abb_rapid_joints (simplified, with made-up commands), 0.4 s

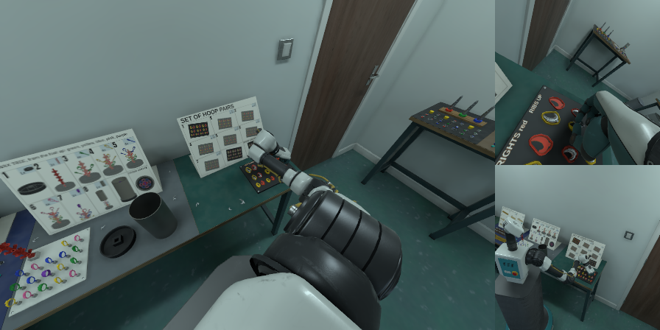R joints 5 45 81 10 -102 110, 315 -623 29, 0 0 -100, -49 -87 1, 0, tips 18 37 106, 19 53 108, 7 45 65, -10 42 58, -22 41 53. Torso joints 412. Base. Head -48 47. Camera 47 -66 664, 45 -51 -74, -75 -66 0
MoveAbsJ [4.8,44.8,81.1,9.7,-102.1,109.7], v10, fine, tool0;
g_MoveTo 0.0;
Set_thumb [17.6,36.7,105.9];
Set_index [19.0,52.7,107.6];
Set_middle [6.7,44.8,65.4];
Set_ring [-10.3,41.5,58.2];
Set_little [-21.7,41.2,52.7];
Set_torso [411.7];
Set_base [0.0,0.0,0.0];
Set_head [-48.4,46.9];

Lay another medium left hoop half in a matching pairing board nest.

MoveAbsJ [4.3,43.6,79.4,9.0,-100.0,110.5], v50, fine, tool0;
Set_thumb [18.1,39.1,104.3];
Set_index [19.5,49.9,106.2];
Set_middle [6.6,44.8,65.4];
Set_ring [-10.5,41.7,58.2];
Set_little [-21.2,40.8,52.8];
Set_base [-0.2,-0.1,0.0];
